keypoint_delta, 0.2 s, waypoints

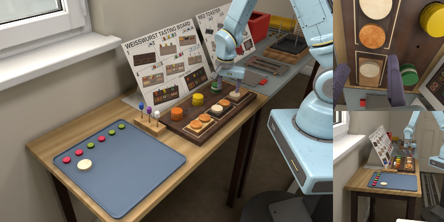R 213 542 940, -3 100 -1, -95 -2 30, 57. Camera 647, 0 57 82, 100 0 0

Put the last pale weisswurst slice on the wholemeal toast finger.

R464494467491501491495499502
